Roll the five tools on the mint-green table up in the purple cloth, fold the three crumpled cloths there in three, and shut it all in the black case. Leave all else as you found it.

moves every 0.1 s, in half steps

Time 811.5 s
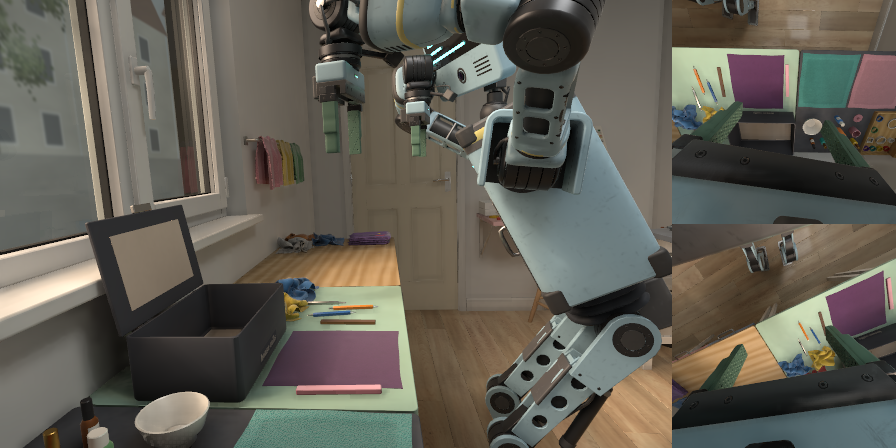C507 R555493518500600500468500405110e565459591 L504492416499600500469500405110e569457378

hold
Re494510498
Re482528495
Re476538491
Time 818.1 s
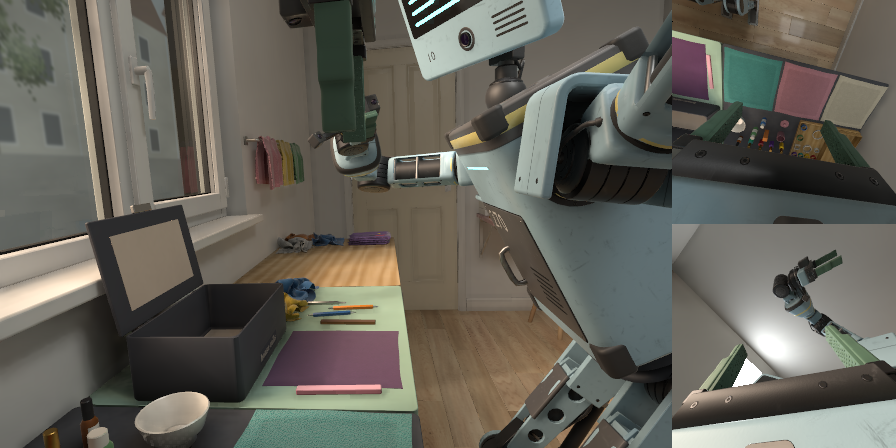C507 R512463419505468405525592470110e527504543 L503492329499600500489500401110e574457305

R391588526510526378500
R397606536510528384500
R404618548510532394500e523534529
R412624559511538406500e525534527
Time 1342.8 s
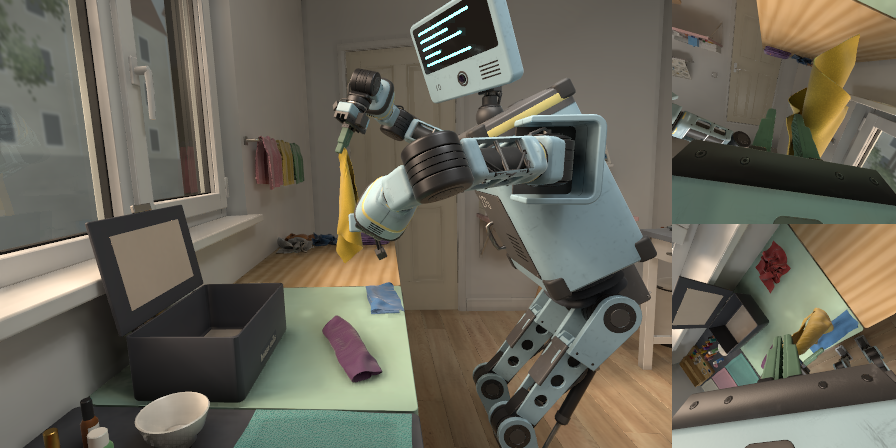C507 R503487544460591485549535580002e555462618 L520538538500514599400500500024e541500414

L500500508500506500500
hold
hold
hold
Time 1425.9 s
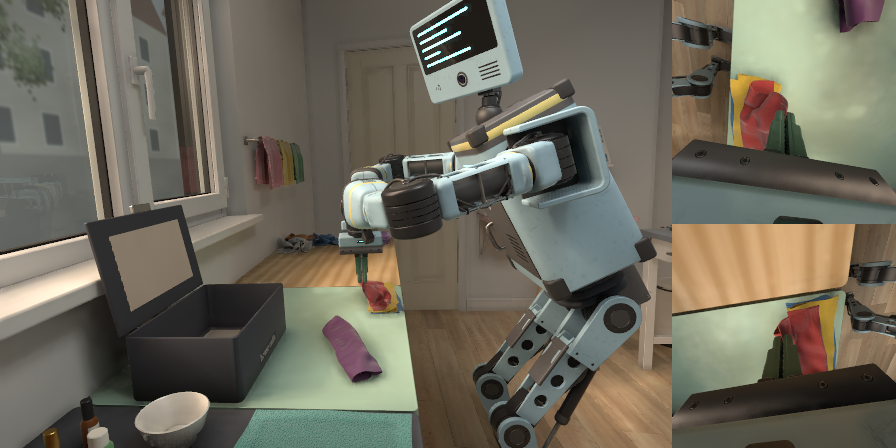C507 R515572561499600491600500497002e553502632 L513575511500600509400500504003e534519431

hold
L500500500
hold
hold
R504494500 L504494500
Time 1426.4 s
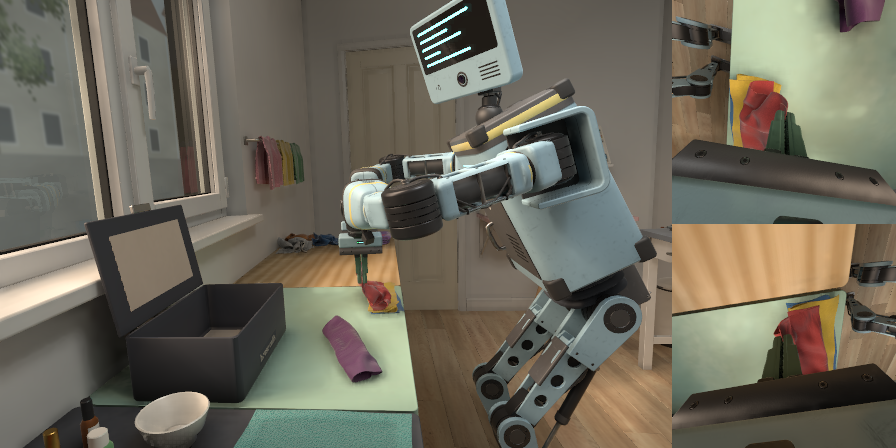C507 R515572561499600491600500497002e553502632 L513575511500600509400500504003e534519432

R506488500 L506484498
R510478500 L510474498
R512474500 L512470498498498498500
R514470499500498498500e504478506 L516466499
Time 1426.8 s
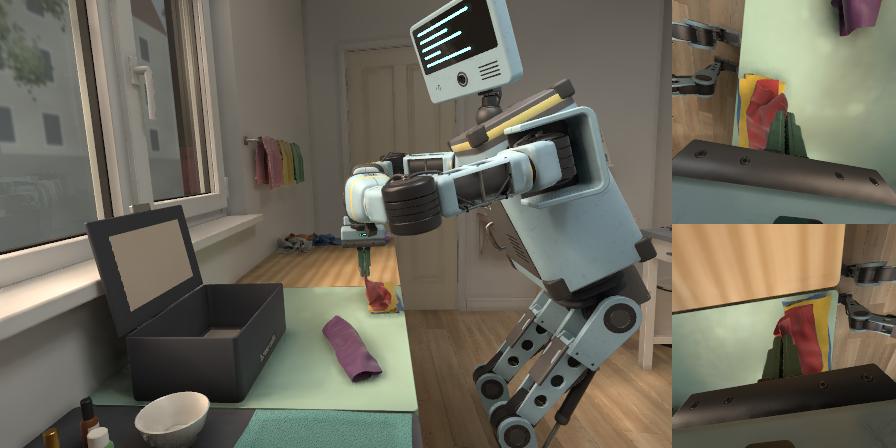C507 R517568561499600491600500497002e553500633 L515569510500600508400500503003e534517431

R514468501 L518464499500498500500
R516466499 L518462497500498500500
R518466499 L518464497
R516464499500498500500 L518464497500498500500
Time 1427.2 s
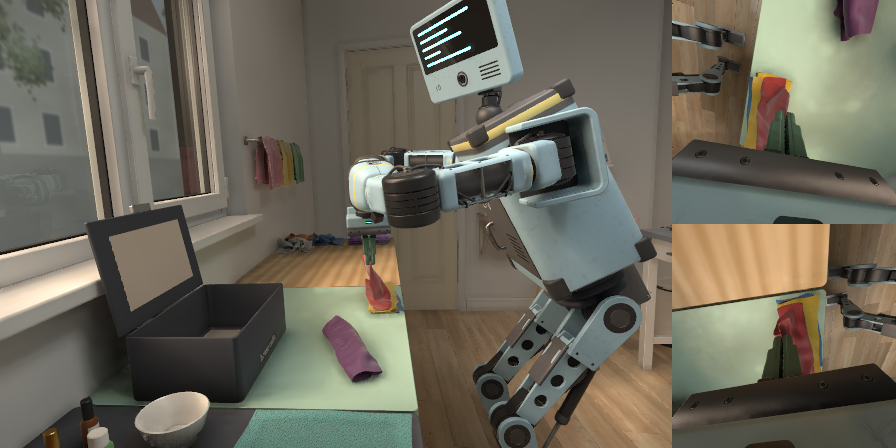C507 R521560561500600491600500498002e554495634 L519561510500600508400500502003e533513430

R516464499 L518462497
R516460499 L518460497
R516458501 L520458499
R518456501 L520458499
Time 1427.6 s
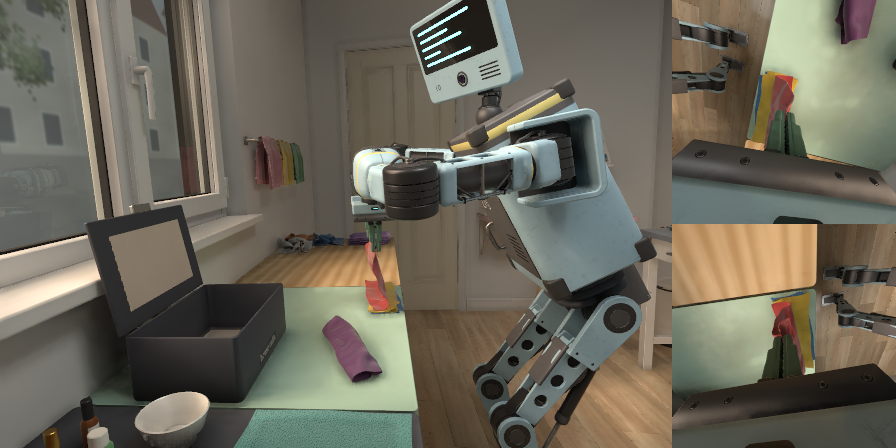C507 R524552561500600491600500498002e556492636 L523552510500600509400500501003e533510429

R518456499e506472502 L522460499
R518466499e506474502 L524468499
R520478499 L524478499
R522496499 L526494499
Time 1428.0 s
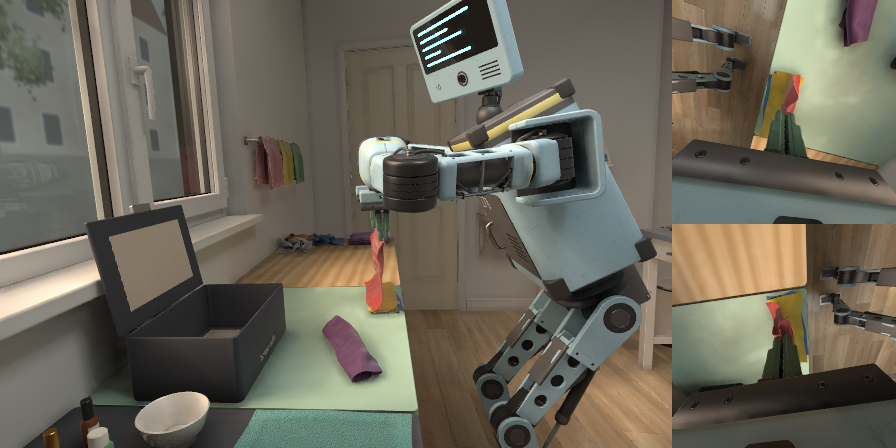C507 R529545561500600491600500498002e557487637 L528546510500600509400500501003e533506429

R524514499 L526510499
R526528499 L528522499
R528534499 L530528499
R528534501 L530530499e502510498
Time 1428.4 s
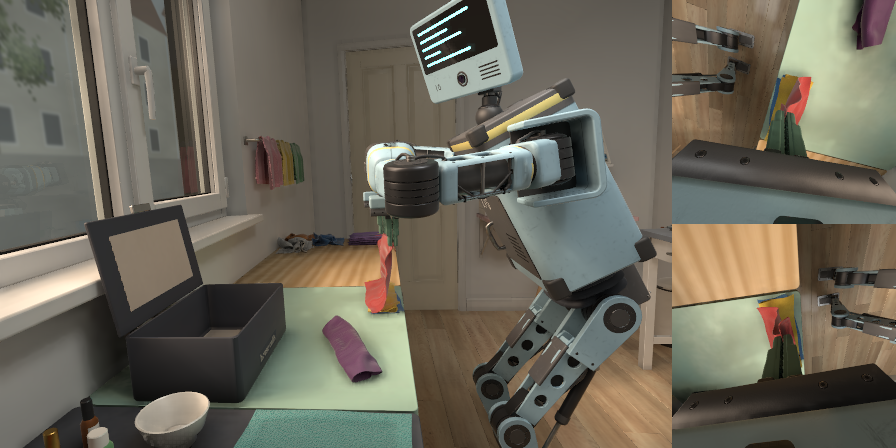C507 R534551560500600491600500498002e558489638 L534551510500600509400500501003e533509429

R528532501 L526528499
R524528499 L522524497
R520524499 L518520497
R514518499 L514516499
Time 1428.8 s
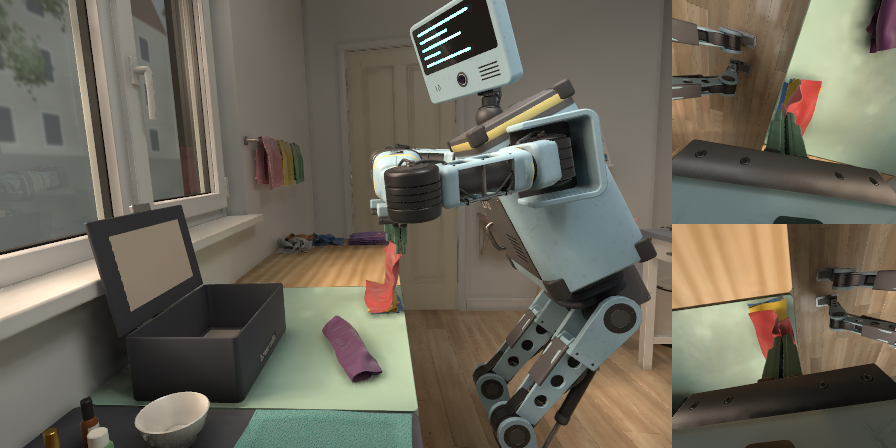C507 R539557560500600491600500498002e558493639 L539556509500600509400500501003e534511428

R510512500 L508510500
L504506500
R502502502
hold
hold
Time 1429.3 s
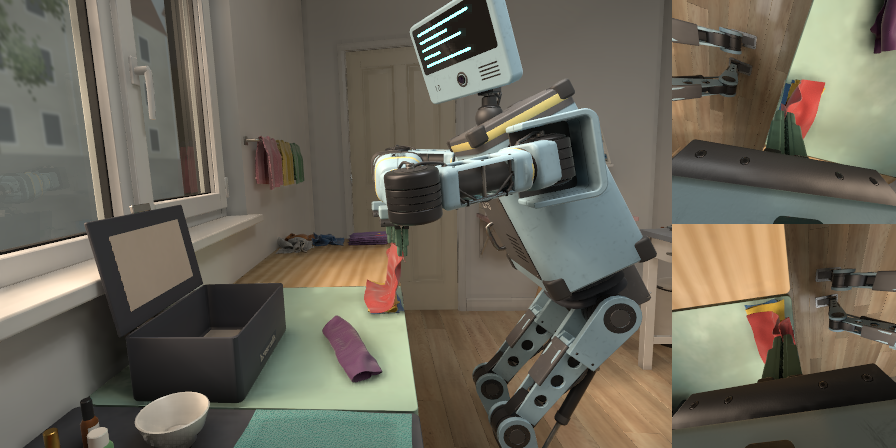C507 R540558560500600491600500498002e558493640 L540557509500600509400500501003e534512428

R500500500
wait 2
R494502500 L494502498
R486506501e496498492 L486506499
R480512501502498500500e496496496 L478510501
R476516503 L474514501
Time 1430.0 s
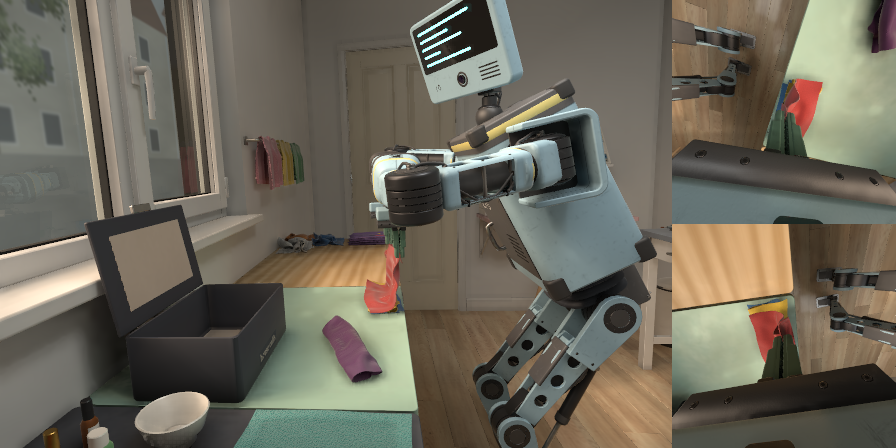C507 R538559560500600491600500499002e558493639 L537558509500600509400500501003e534512428

R476522503 L474520501
R476524501 L474524501
R476524501 L474524501
R476524501 L476526501
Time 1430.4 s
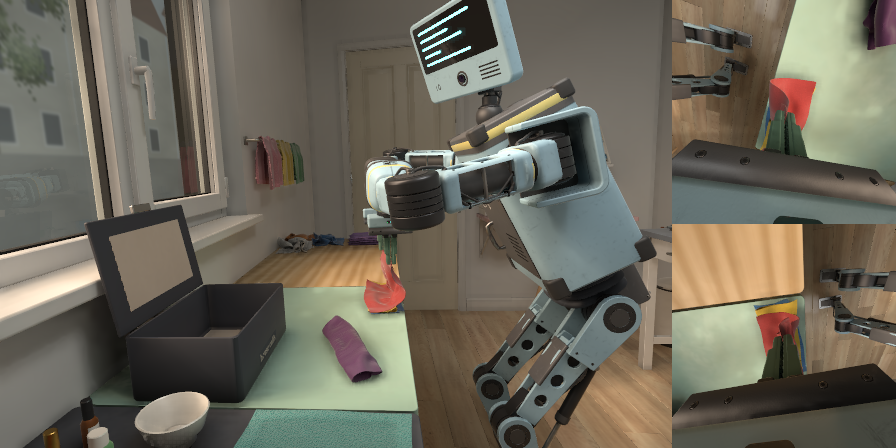C507 R533563561500600492600500499002e556496637 L532563510500600509400500501003e535514428

R476524501 L476526501
R476522503 L474526501500498500500
R476520503 L474526501
R474522501 L474524499
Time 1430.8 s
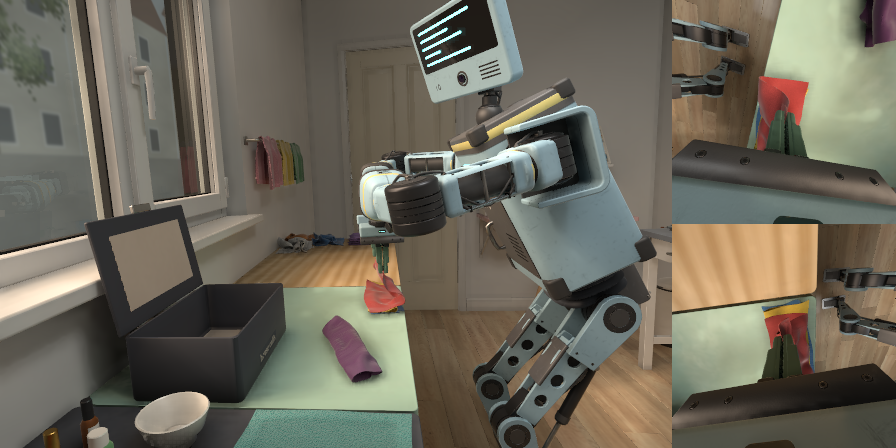C507 R527569561500600492600500499002e555499636 L526569510501600508400501501003e535517429

R474522501 L474524499
R474520501 L474524501
R474518501 L472524501
R474518501 L472522501
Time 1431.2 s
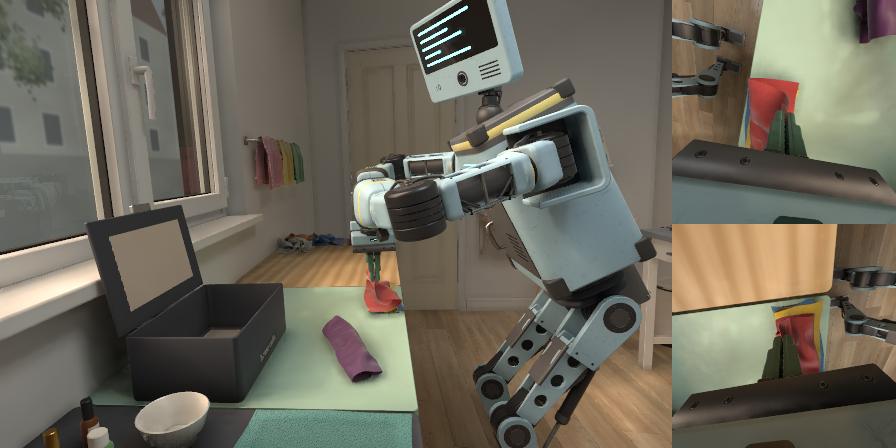C507 R522573561500600492600500499002e554502634 L521574510501600508400500501003e535519429

R474516501 L476520501
R478514501 L480518501
R484510501 L484512501
R490506500 L488508500
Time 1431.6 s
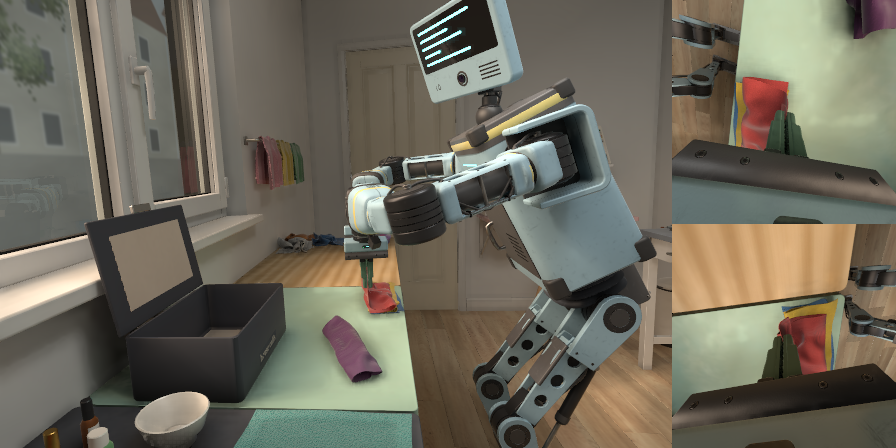C507 R517576561500600492600500499002e553504632 L516578510501600508400500501003e535521431

R494502500
hold
R500500500
hold
hold
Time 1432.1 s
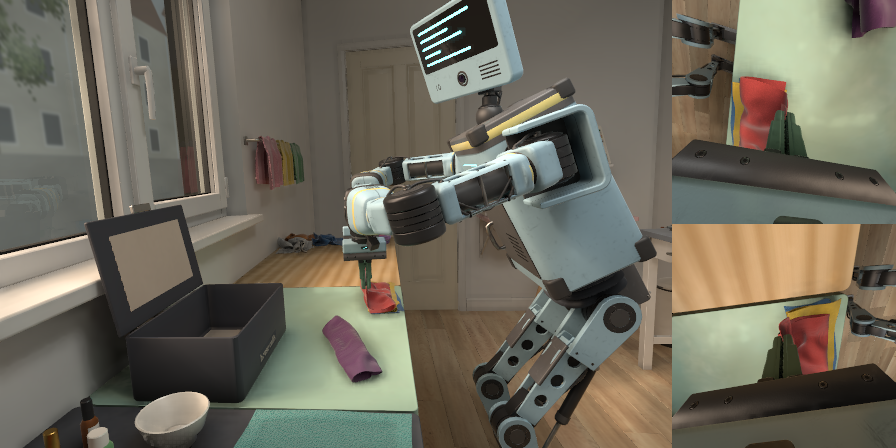C507 R516577561500600492600500499002e552504631 L515579510500600508400500501003e535521431

R502500500500500494500 L500500500500500494500
R502500500500500488500e494496490 L502500500502500488500
R504502502501500480500 L504500500501500480500
R506502502501500472500 L506500500499500472500
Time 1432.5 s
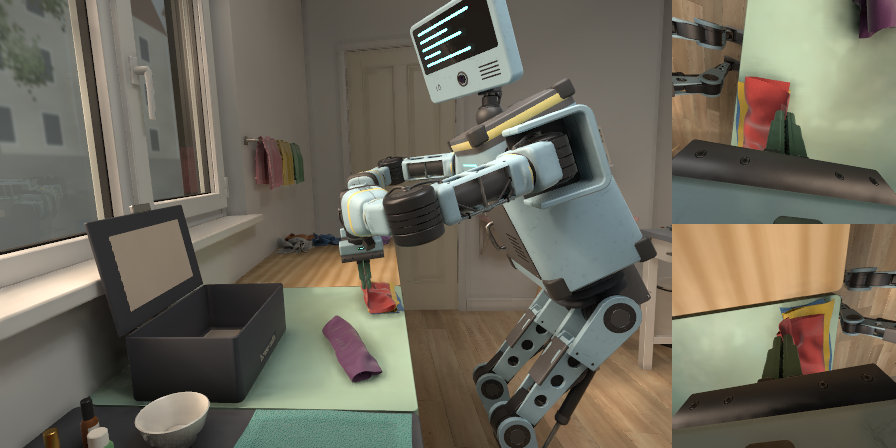C507 R517577561511599492599489499002e551504630 L516579510512599509401511501003e535522432

R508502500501500468500 L506500500499500468500e493500518
R508502500501500468500 L506500500501500468500
R508504500499500468500 L506500500501500468500
R508504500499500468500 L508500502501500468500
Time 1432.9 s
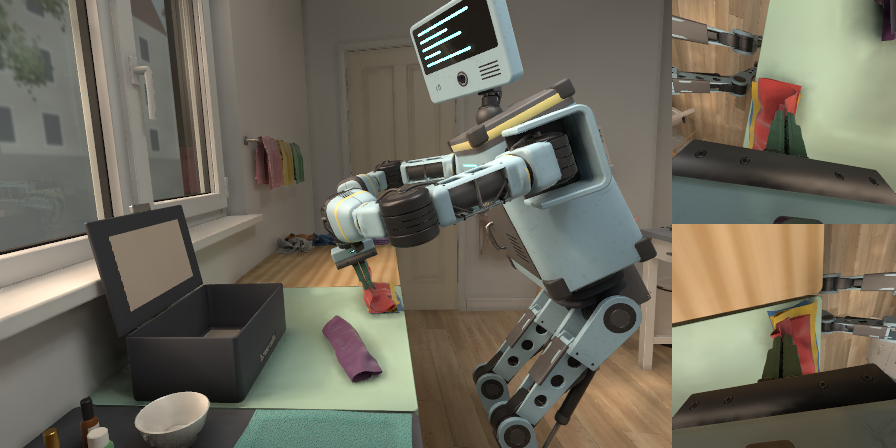C507 R518577561534593491594465499002e549508624 L517579510535593509406535501003e533523436

R510502500501500468500 L508500502501500468500
R514504499501500466500 L512504500499500468500
R516506499501500466500 L516508497499500468500
R518508499501500468500 L516508499499500468500
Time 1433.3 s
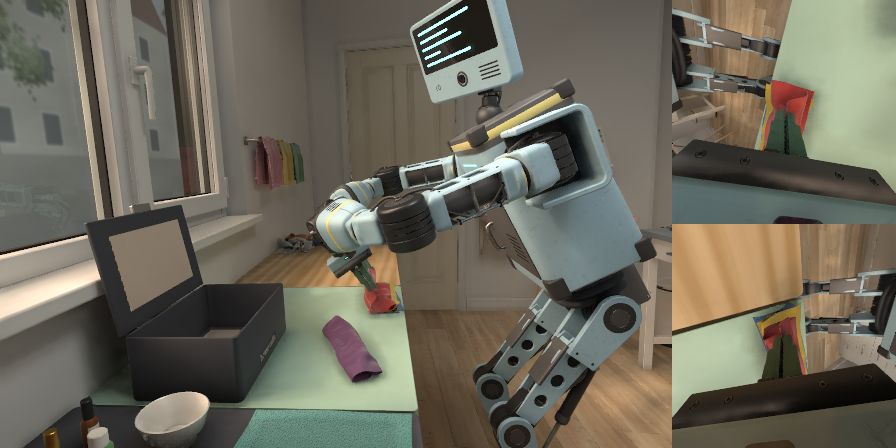C507 R521578561556582491582443499002e546513617 L520580510556582508417556501003e533526441

R518508501501500472500e493518470 L514506499499500470500
R516508501499500474500 L514506499499502474500
R512506500499500482500 L512506500501502482500
R508504500502500488500 L508504500500500488500
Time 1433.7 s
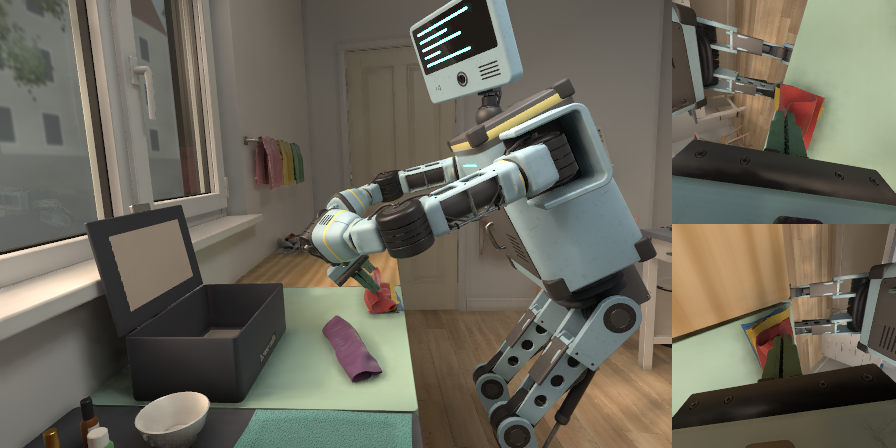C507 R524580561569572490572431499002e545517611 L523581510569572508428570502003e533530446

L504502500
R502500500500500498500
R500500500
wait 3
R502502498 L502502498
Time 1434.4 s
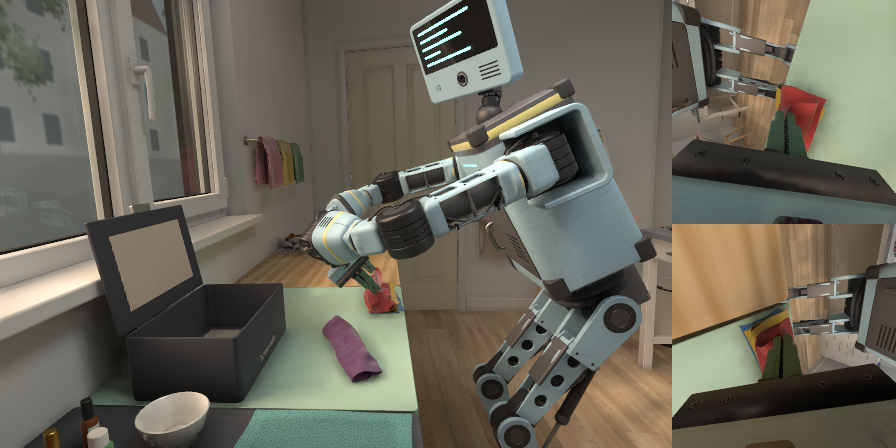C507 R525580561570571490571430499002e545518610 L523581510570571508429571501003e533530447

R506504498 L504504496
R510508496 L508506496
R510510494 L510508494
R510510492 L510510492
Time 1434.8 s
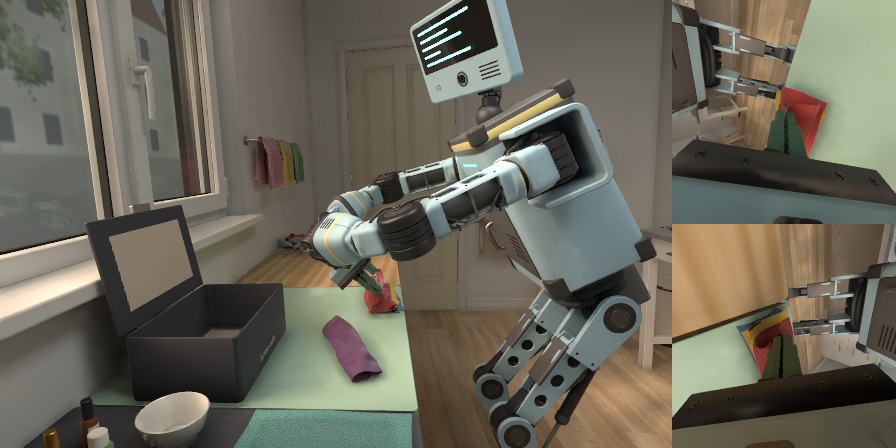C507 R526581560570571491571430499002e545519611 L525582509570571507429570501003e534531445

R510512492 L508510492502500500500
R508514494500500502500 L506510494502500502500e503498486
R506516494500500504500 L506512494500500504500
R504514494500500506500 L504512494500500506500
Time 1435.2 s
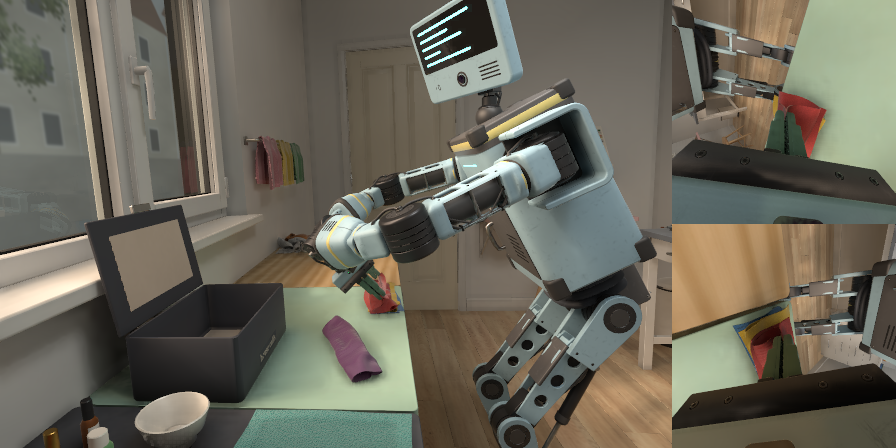C507 R528584558569572491572431499002e546520611 L526585508569572508428569501003e534531443

R502512494 L504512494
R502510496500500504500 L502508494500500504500
R502508498
L500502500
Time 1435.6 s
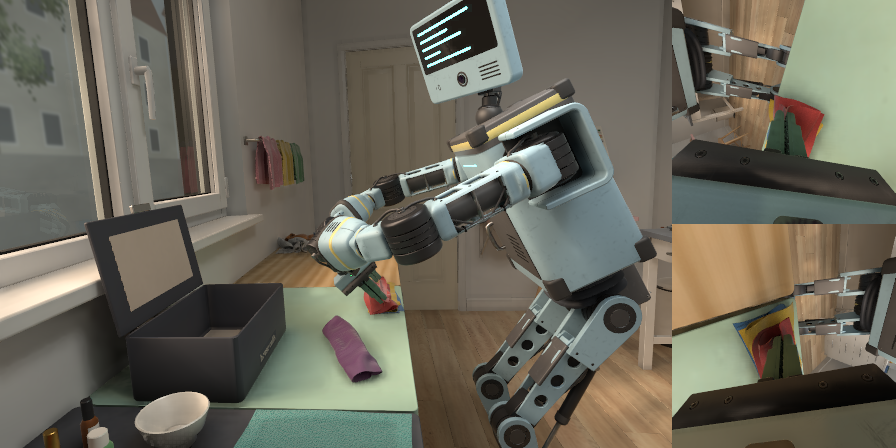C507 R528586557567574491574433499002e546521611 L526587507567574508426567502003e535532441

hold
hold
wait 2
R500500500500500500511 L500500500500500500511
hold
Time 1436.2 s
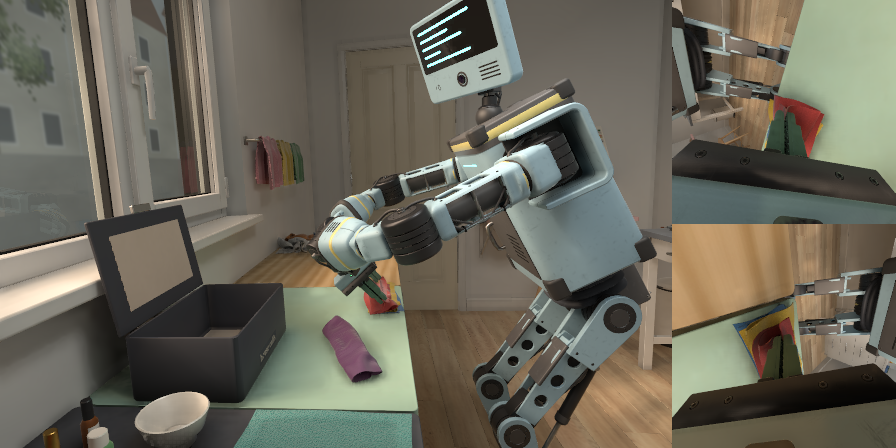C507 R528587557567574491574433499006e546521611 L526587507567574508426567502004e535532441

hold
hold
hold
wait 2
R496496500 L498494500
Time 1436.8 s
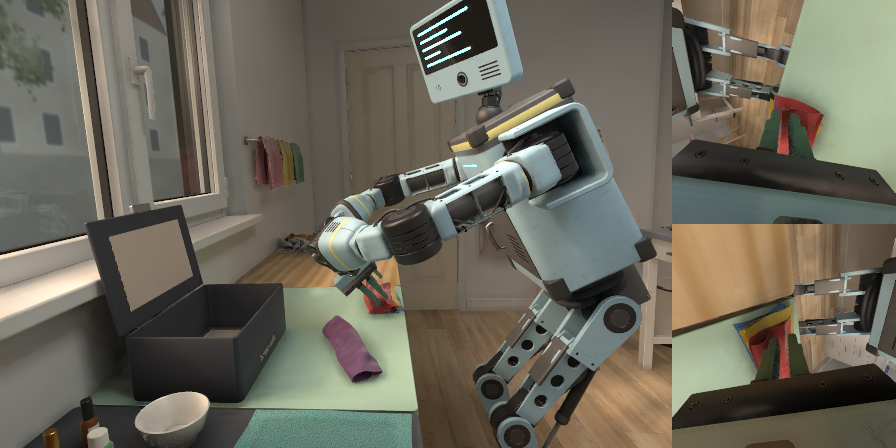C507 R528587557567574491574433499013e546521611 L526587507567574508426567502014e535532441

R494490500 L496488498
R490482498 L492484498498498500500
R488478498500500502500 L488480500
R482478499498500508500 L484478503500502508500
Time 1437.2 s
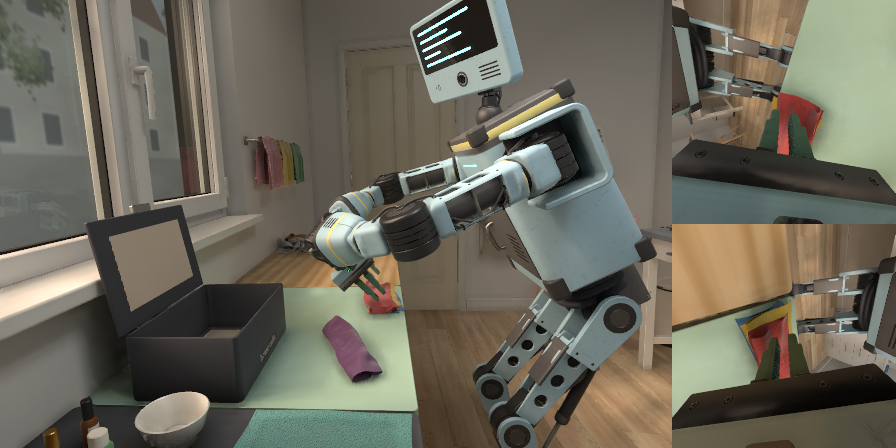C507 R526583557566575491575434499013e545519611 L524583507566574508425567501014e534530441

R480480499499502514500e498472512 L480480505501502514500
R478482499501504518500 L478482505501502518500
R476482499501504518500 L476484505499504518500
R478484497501502516500 L478486507499504516500
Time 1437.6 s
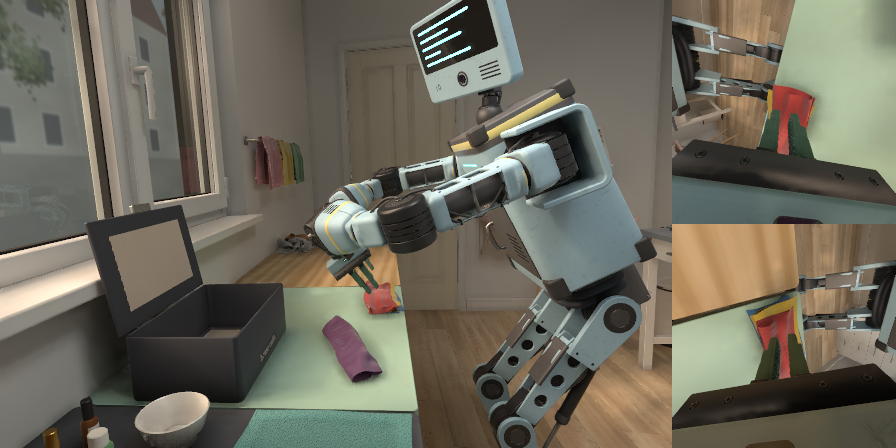C507 R521579557556582489583444497013e545514613 L520579508556582506417556503014e533526441

R480484497501502514500 L480488509501502514500
R486490499500502510500 L484490507500502512500
R490494500500502508500 L490494504500502508500
L496498504
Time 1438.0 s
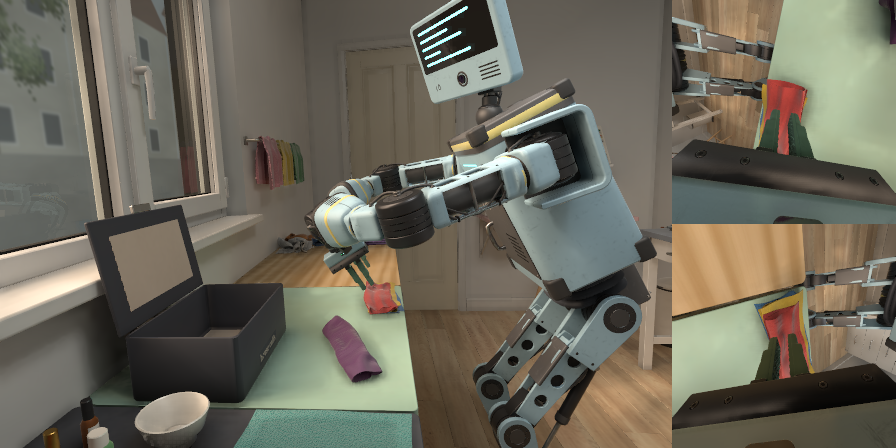C507 R518577557550586489586450496013e545511615 L517577509551586506414550504014e532524442

hold
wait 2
R498500500
R494500500 B498500500
R490500500 B495500500
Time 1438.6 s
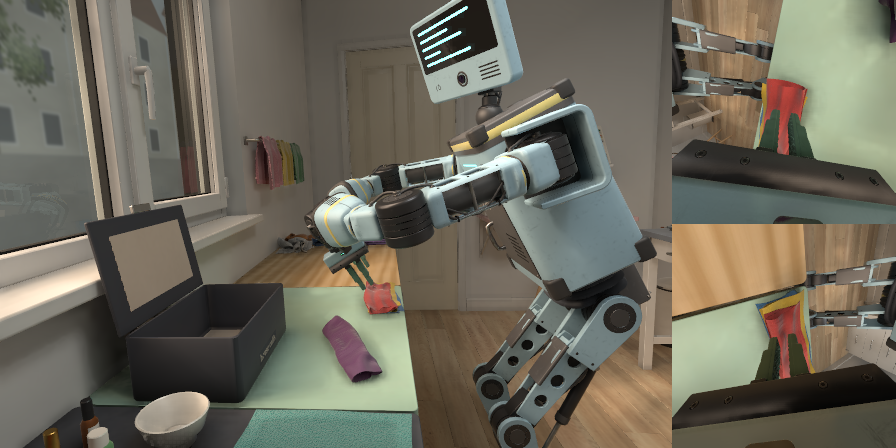C507 R518577557549586489586450496013e545511614 L517577509550586506414550504014e532524442

R488500500 B493501500
R484500503 B491501500
R480500503 B489501499
R476500503 B487501499
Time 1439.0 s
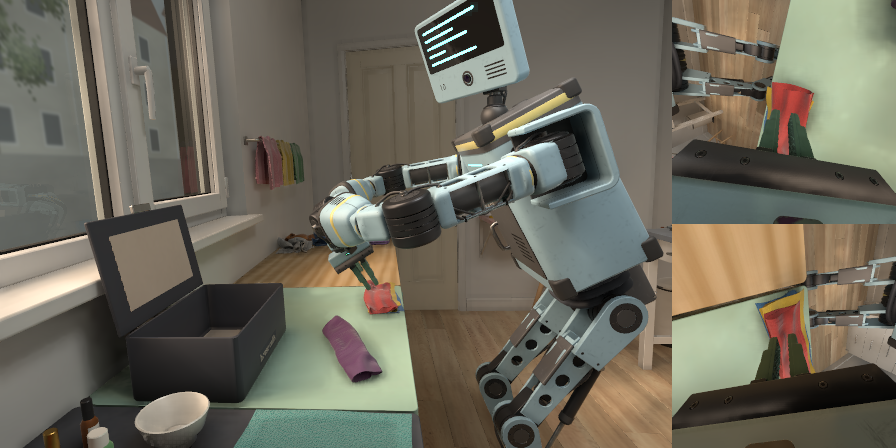C507 R518577557550586489586450496013e548512611 L520577508550586506414550504014e536524441

R472500505 B486501500
R470500505 B485501500
R470500503 B485501499
R470500505 B485501499
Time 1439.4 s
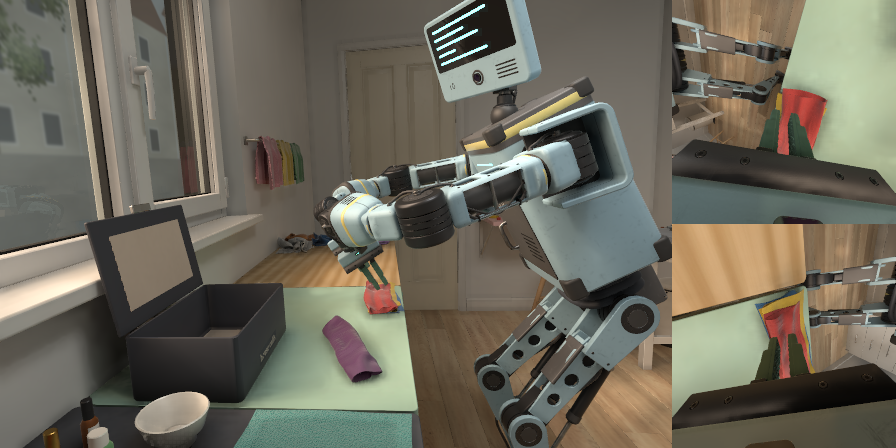C507 R518577557550586489586450496013e553512605 L526577508550586506414550504014e542524440

R470500503 B485501500
R470500503500498500500 B485501500
R472500503 B485501500
R474500505 B487501499
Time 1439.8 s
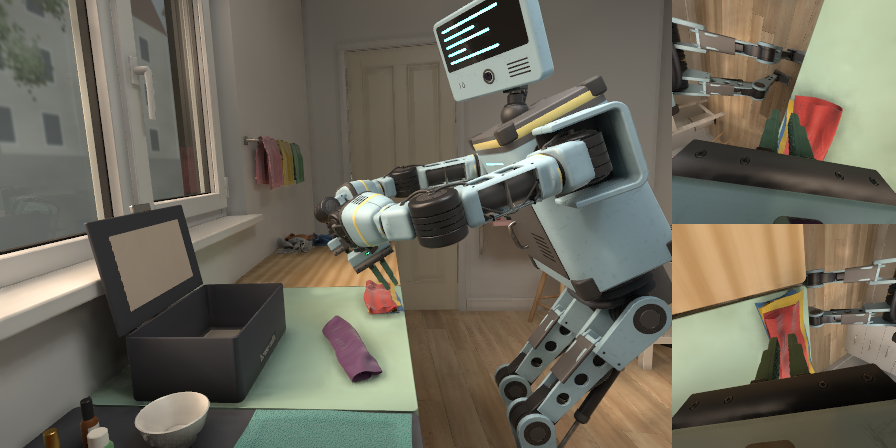C507 R518577556550586489586450497013e558513596 L533577506550586506414550504014e548524439

R476500505 B488500499
R480502503 B490500500
R486502503 B492500500
R490500500 B495501500
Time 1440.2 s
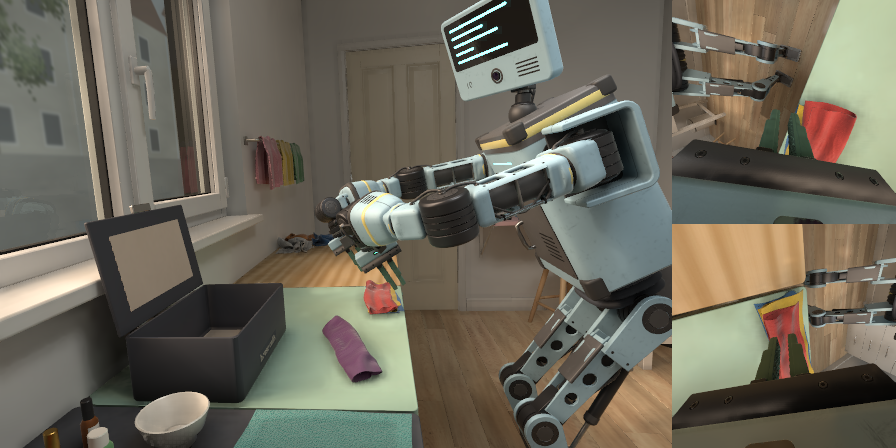C507 R519577557550586489586450497013e562514589 L538577506550586506414550504014e553524438

R492500500 B497501500
hold
hold
hold
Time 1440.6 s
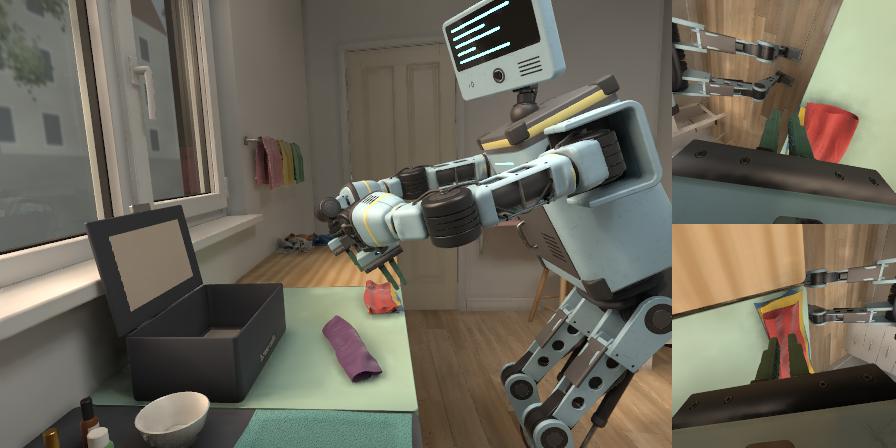C507 R518577556550586489586450497013e563514586 L538577506550586506414550504014e553524438

R500500498500500502500 L502500502500500506500
R500500496500502504500 L506502502503500514503
R500500494500502506500 L508502502505502522500
R500500492500502506500 L510504502505502528500
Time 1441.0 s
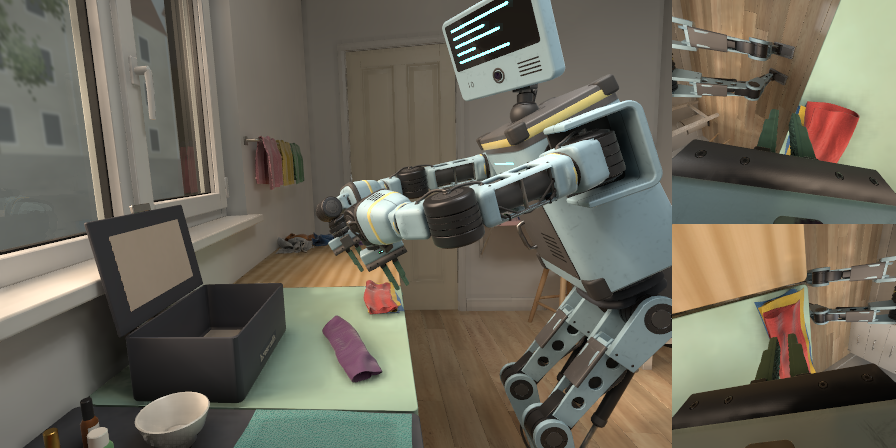C507 R518577556547587489588452496013e563514589 L539578506542590507409542506017e554524435

R500502490500504506500 L510504504505502532500
R500502490500504508500 L510504504505502532500
R500502490498502508500 L510502504507502532500
R500500490498502508500 L510502506507502534504
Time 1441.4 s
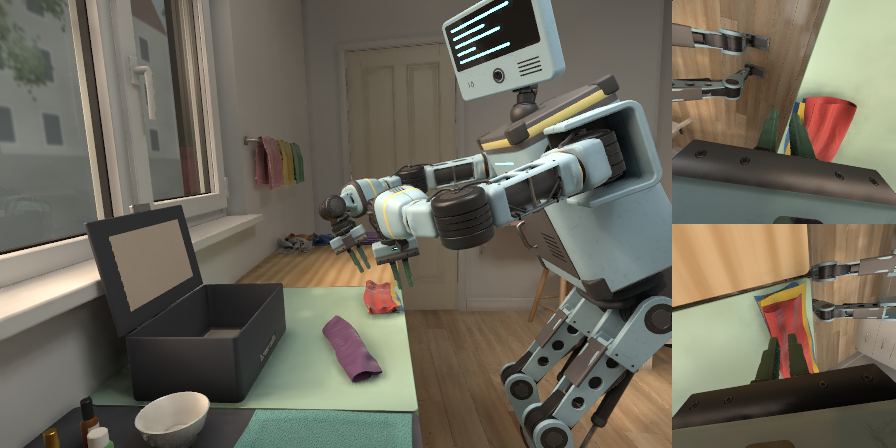C507 R518577554542590488590457494013e563513593 L541578507520597511402519508017e556523428

R500502488500504508500 L510502506507502534500
R501500486500504510500 L508502504505502532500
R502502488500504508500 L506500504505502532500e507496482
R500500490500504508500 L506500506507502534504
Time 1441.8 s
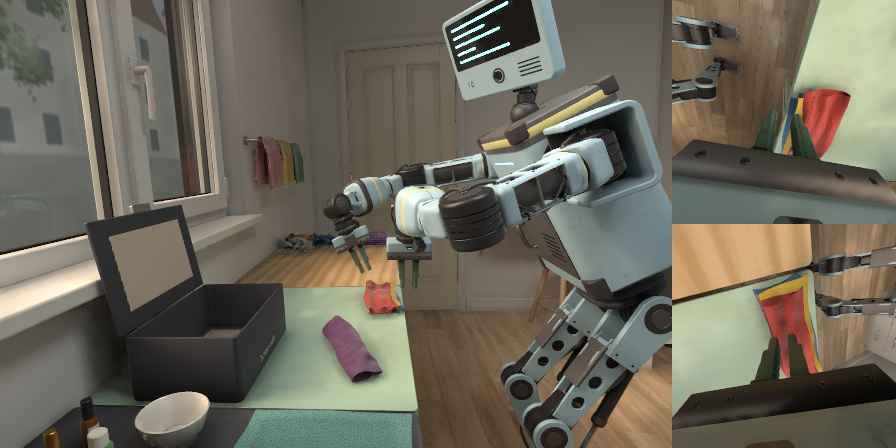C507 R518577551536592487592463491013e564512597 L543578508495599515401494510021e559523423

R500502488500502508500 L506500506507502534500
R500500488498502508500 L506500504505502534500
R502502488498502508500 L504498506505502534500
R502502488500502510500 L502498506505502534505
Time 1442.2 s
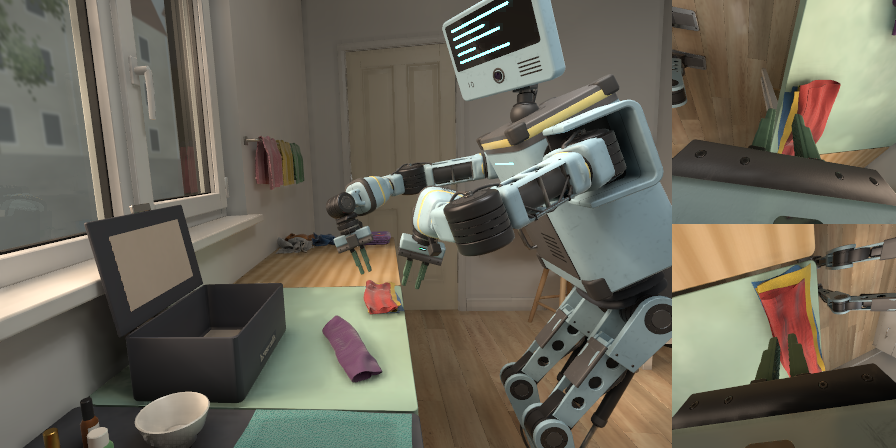C507 R518578549531594486594468490013e564511600 L544578509474594520405471511025e560525421

R504502488500502510500 L504502506505502534500
R501502486500500508500 L504504506507502534504
R501504486500500508500 L504506506507504534500
R503504484502500508500 L502508506505502534503e510524502
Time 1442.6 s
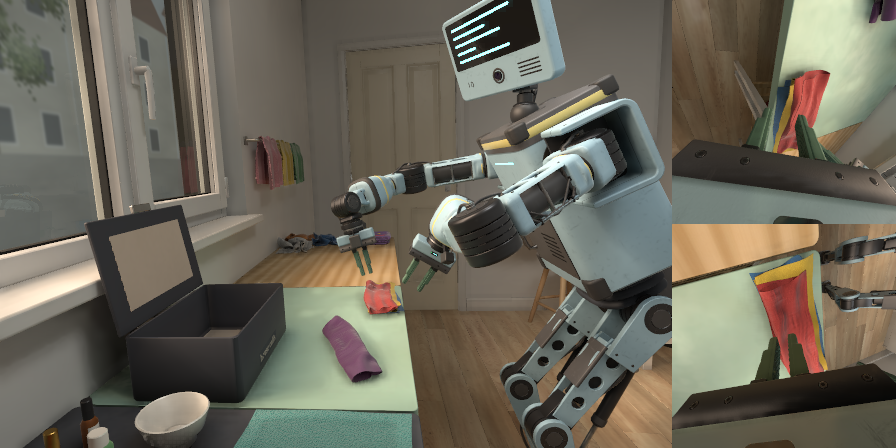C507 R519578546524596486596474489013e564511601 L545579510451584525415448510034e563530420

R503504486502500510500 L502510506505502534500e510526504
R503506486500500510500 L502510506507502534503
R503508486500500508500 L504512506507502534500
R503504486500500508500e500492502 L502512506505502534503
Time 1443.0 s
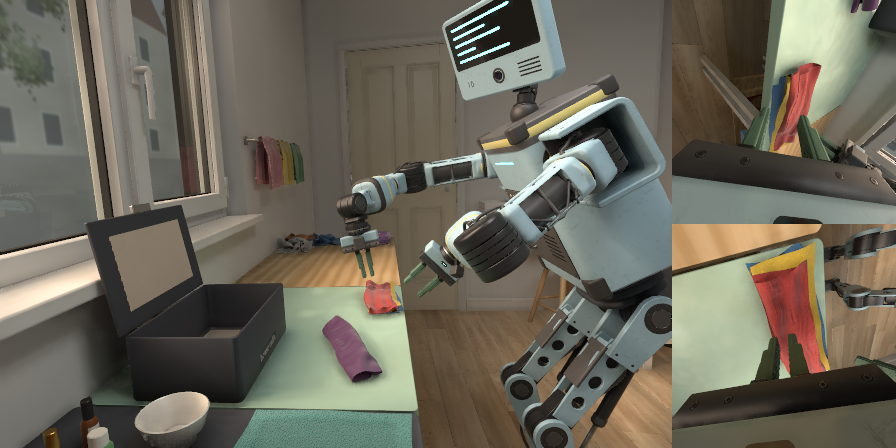C507 R520579542517598487598482488013e564510602 L546581512431566530433426508040e566537420

R503504486500500510500e498490502 L500514506505502534500
R504504488500500510500 L498514506505502534503
R504506488500500508500 L498512506505502534500
R504506490500500508500 L496510506505502534500e512526510
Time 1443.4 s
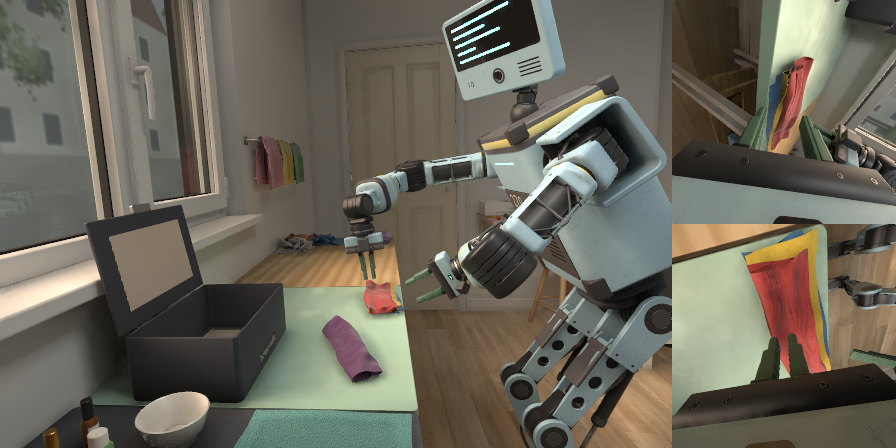C507 R520580540510599488599488488013e564509603 L546584513417545533454412506046e570544422

R504508490502500508500 L494514504505500534500e513526514
R502508490502500508500 L494516504505500536503e513528516
R504508490500500508500 L494518504505500536500e513528518
R504510492500500508500 L492518504503500534500
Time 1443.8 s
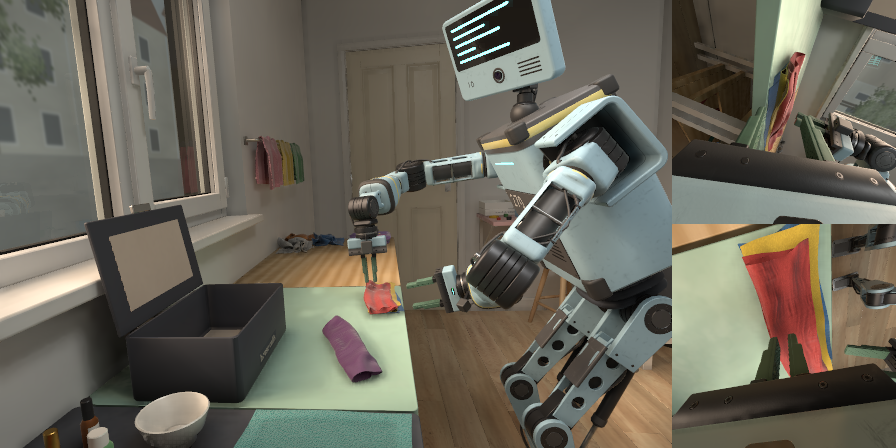C507 R521582537504599489599494488013e564509602 L545587514409521535478402502049e572550425

R504510494500500508500 L492516504503500530500
R504510494500500506500 L494514504503500526500
R502506496500500504500 L494510502503500520500
R500504498500500504500 L496508500500500512500
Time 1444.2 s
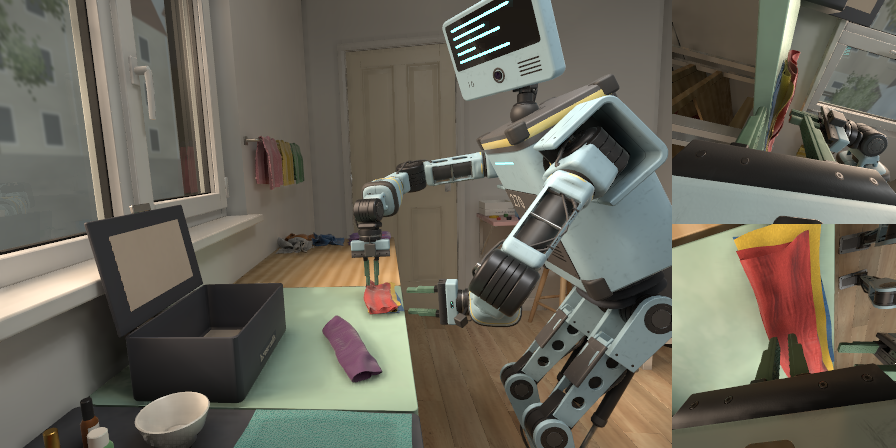C507 R522584536500599489599499488013e565509603 L544590515406502535497400500049e574554429

L498504500500500506500
hold
R500500500
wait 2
R502502500
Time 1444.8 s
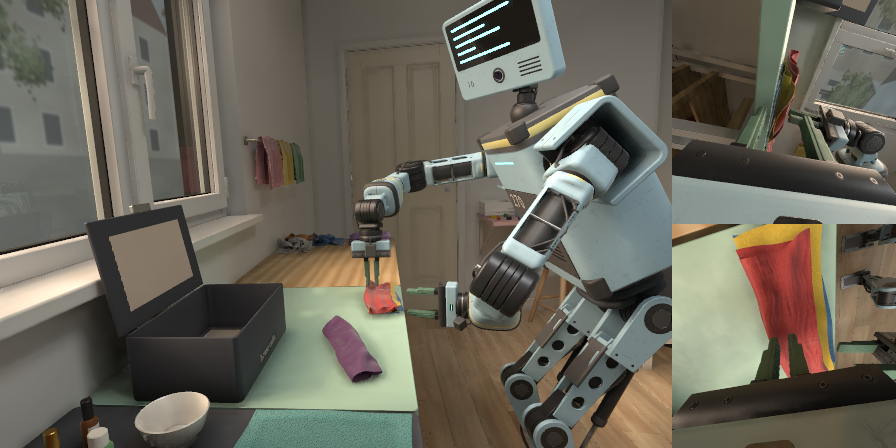C507 R522584536498599489599500488013e565509603 L543591515406500535500400500049e575555430

R502506498502500500500
R502510498504500498500
R502512498504500498500
R500514498504500500500
